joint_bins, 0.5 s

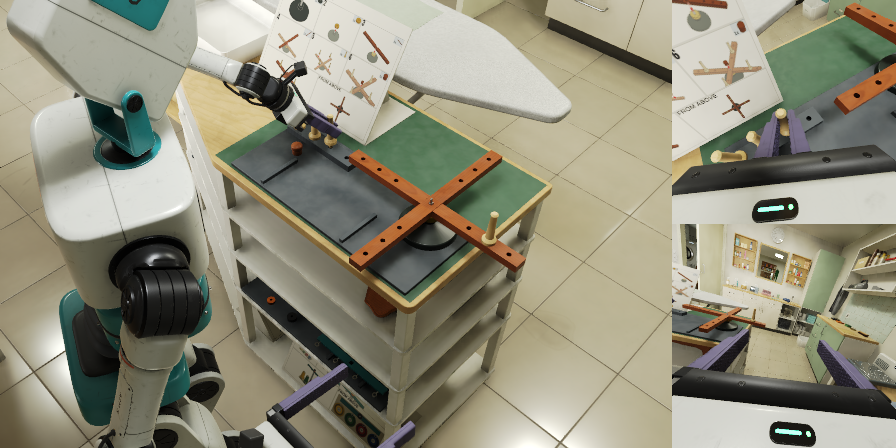R joints -24 6 82 131 111 -83 122, 286 -431 231, 95 30 -7, 31 -94 13, 128. L joints 64 74 -79 119 -141 52 59, 548 330 80, 70 -3 -71, -4 -100 0, 15. Torso joints 374. Base. Camera 42 -877 1143, 27 63 -73, 92 -39 0

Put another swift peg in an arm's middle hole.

128 128 128 128 128 128 128 255 159 97 125 111 153 148 111 1 128 128 128 128
